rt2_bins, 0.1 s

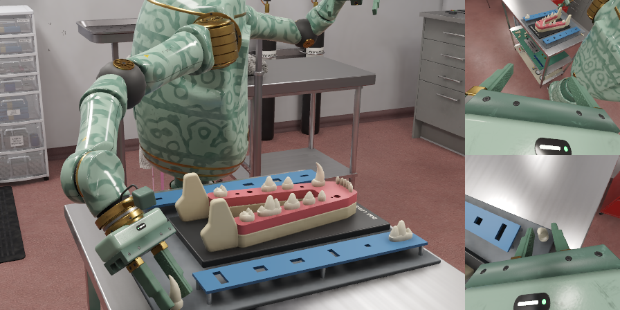R 66 -860 43, 60 -32 -73, -49 -87 -1, 35. L 433 133 342, -18 -82 -54, -96 26 -8, 110. Base. Camera 183 -1660 531, -4 95 -32, 100 4 1

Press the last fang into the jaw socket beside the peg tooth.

0 128 128 128 128 128 128 175 128 128 128 128 128 128 0 128 128 128
